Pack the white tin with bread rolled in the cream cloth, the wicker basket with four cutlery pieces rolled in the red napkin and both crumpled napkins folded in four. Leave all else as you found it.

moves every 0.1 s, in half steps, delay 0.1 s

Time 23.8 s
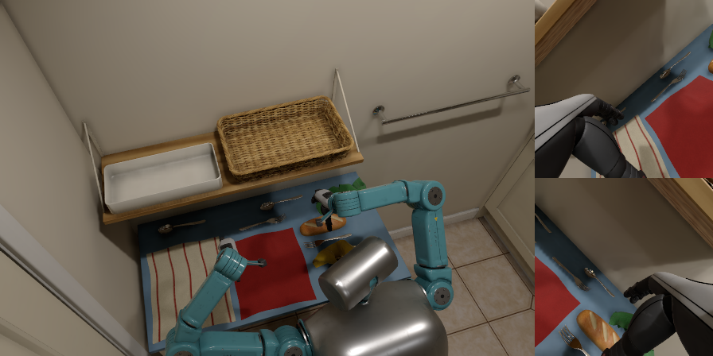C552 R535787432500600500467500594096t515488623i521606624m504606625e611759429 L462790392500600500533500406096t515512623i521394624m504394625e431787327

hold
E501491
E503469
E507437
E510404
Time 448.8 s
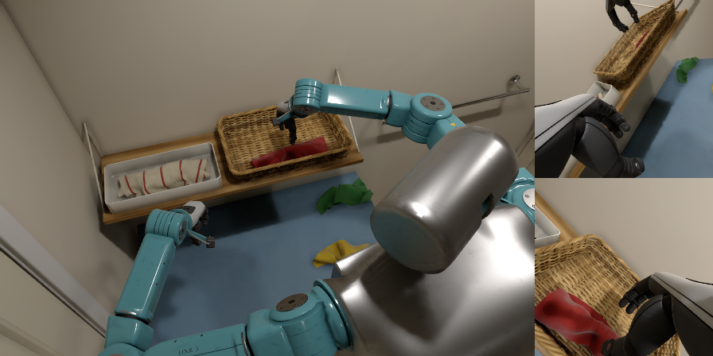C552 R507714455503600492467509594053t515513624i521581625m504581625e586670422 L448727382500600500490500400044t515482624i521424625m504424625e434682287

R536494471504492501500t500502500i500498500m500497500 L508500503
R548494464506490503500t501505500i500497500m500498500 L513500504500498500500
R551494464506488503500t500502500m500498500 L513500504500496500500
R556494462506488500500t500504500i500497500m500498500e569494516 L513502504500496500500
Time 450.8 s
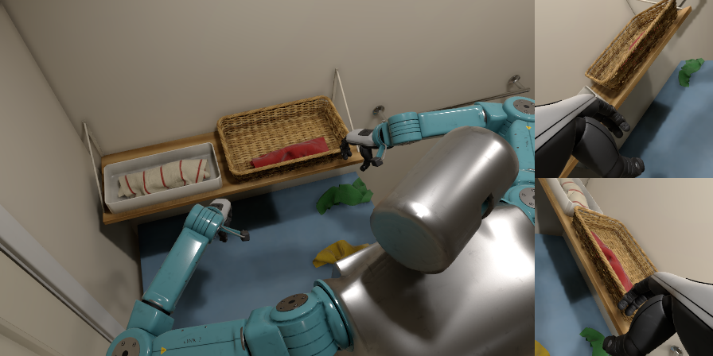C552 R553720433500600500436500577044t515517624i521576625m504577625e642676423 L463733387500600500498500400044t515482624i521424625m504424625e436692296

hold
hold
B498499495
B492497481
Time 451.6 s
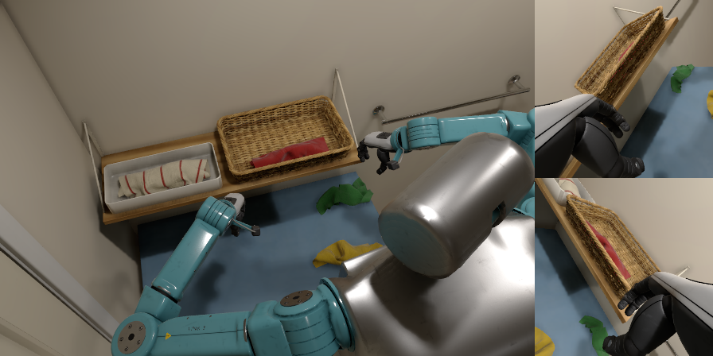C552 R572720427501600500446500584044t515517624i521576625m504576625e661676405 L477733393500600500487500401044t515482624i521424625m504424625e439692307

B490497478
hold
hold
hold
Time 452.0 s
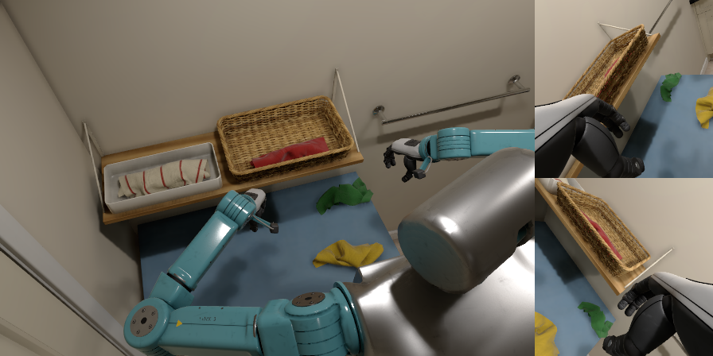C552 R580720424500600500450500587044t515517624i521576625m504576625e666676399 L484733395500600500481500402044t515482624i521424625m504424625e440692310

hold
hold
hold
hold
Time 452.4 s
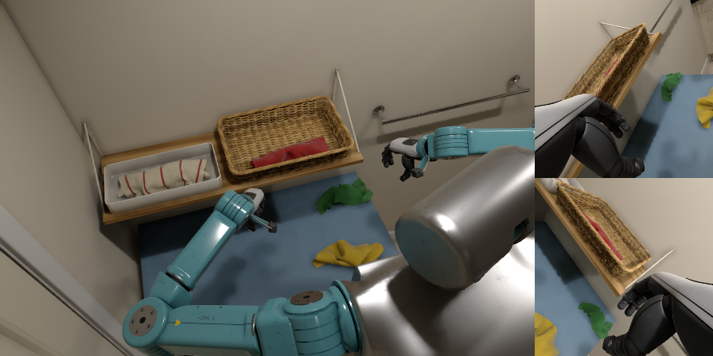C552 R580720424500600500450500587044t515517624i521576625m504576625e665676399 L483733395500600500481500402044t515482624i521424625m504424625e440692310

hold
hold
hold
R500502500 L500502500
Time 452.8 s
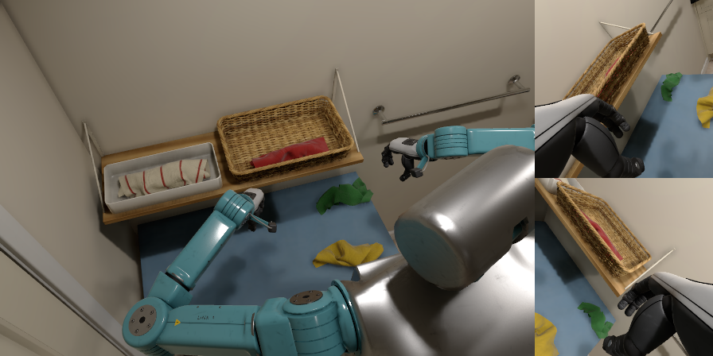C552 R580720424501600500450500587044t515517624i521576625m504576625e666676399 L483733395500600500481500402044t515482624i521424625m504424625e440692310

R500510500e498522499 L500510500e500512500
R500520500e498542499 L500520500e502526501
R500530500e498552499 L500530500e502538501
R500538500e497558500 L500536500e502544501
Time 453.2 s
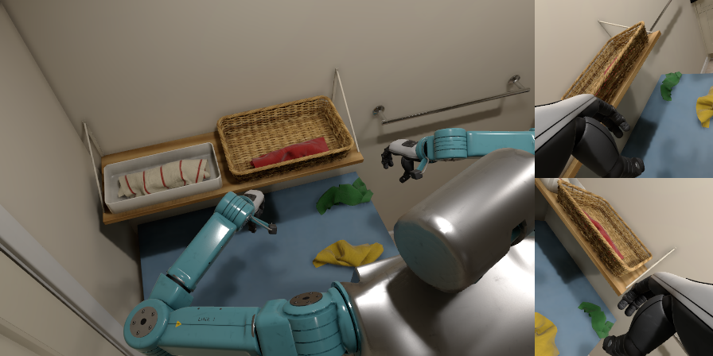C552 R580723424501600500450500587044t515517624i521576625m504576625e665683399 L483736395500600500481500402044t515482624i521424625m504424625e440697310

R500546500e497566500 L500546500e502550501
R500554500e497570498 L500554500e503554500
R499554502e497566498 L500554500e503552500
R500552500e498560499 L500550500e502548501
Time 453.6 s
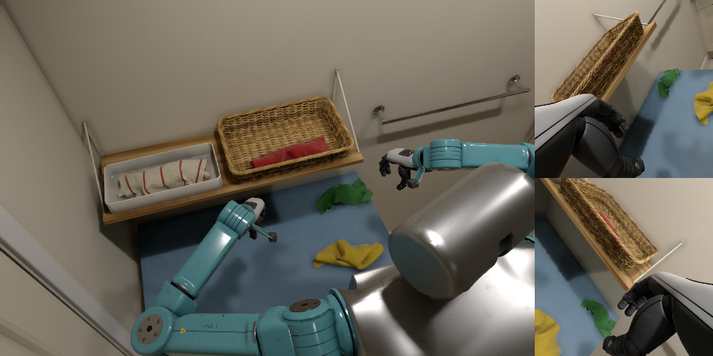C552 R580734424501600500450500587044t515517624i521576625m504576625e665697398 L483746395500600500481500402044t515482624i521424625m504424625e441707309

R500546500e497556500 L502546501e499546502
R500544500e497556500 L500544500e499546502
R500544500e497556500 L500544500e499546502
R500546500e499556502 L500546500e499548502
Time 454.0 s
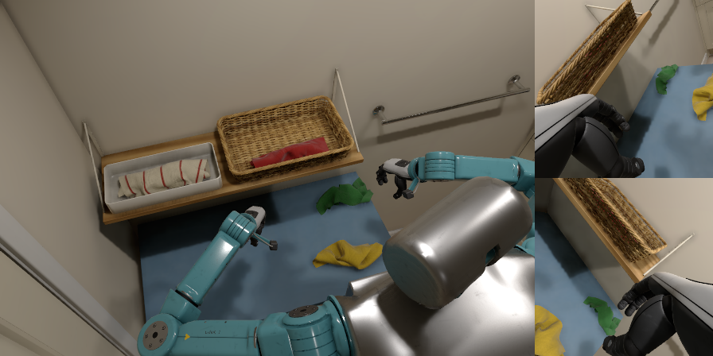C552 R580744424501600500450500587044t515517624i521576625m504576625e664709399 L483756395500600500481500402044t515482624i521424625m504424625e441717309

R500546500e499556502 L500546500e499548502
R500546500e498556503 L500546500e499548502
R500546500e498556503 L500546500e499548502
R500546500e496558502 L500546500e499548502
